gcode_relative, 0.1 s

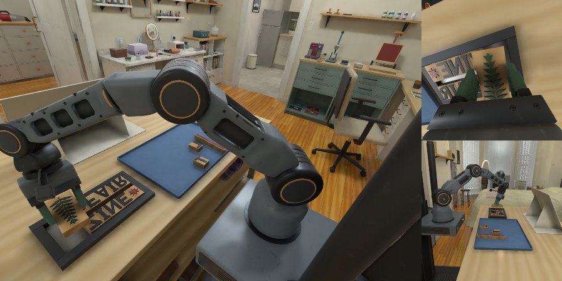R 461 342 928, -32 2 -95, 10 99 -1, 55. Base. Camera 29 413 1351, 45 -71 -55, -81 -58 8

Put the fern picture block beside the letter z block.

G91 G1 X-0.8 Y5.0 Z-5.2 A0.0 B0.7 C2.2 S45.0
